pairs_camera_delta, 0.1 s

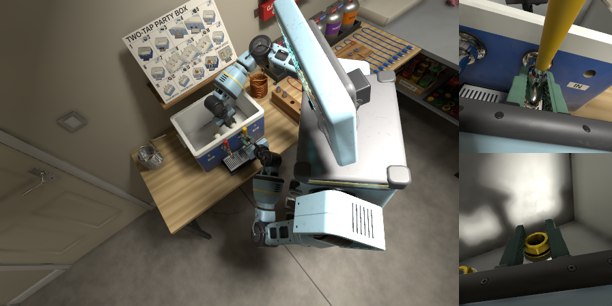R 11 -159 1149, 39 29 87, 75 -65 -12, 30. L 81 -70 1069, -47 -47 75, 81 -57 15, 23. Base. Camera 1079, -16 -46 -87

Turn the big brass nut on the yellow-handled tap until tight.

R: position x=+2 y=-1 z=-3 rotation rx=+6.7 ry=+8.5 rz=-5.4 grip=-29 | L: position x=+0 y=+0 z=+0 rotation rx=+0.0 ry=+0.2 rz=+0.5 grip=-23 | base forward=+0 left=+0 turn_left=+0.0
